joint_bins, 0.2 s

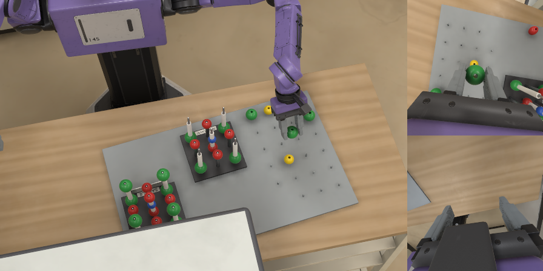R joints 155 -3 -23 77 42 -98 8, 528 -363 1089, 0 0 -100, 0 -100 0, 94. L joints 147 81 42 97 62 88 -2, 540 498 965, 42 8 -90, 18 -98 0, 36. Torso joints 649. Base. Camera 1349 203 2542, -47 2 -88, 12 99 -4

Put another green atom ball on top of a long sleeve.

128 128 128 128 128 128 128 255 128 115 133 143 131 132 151 76 128 128 128 128
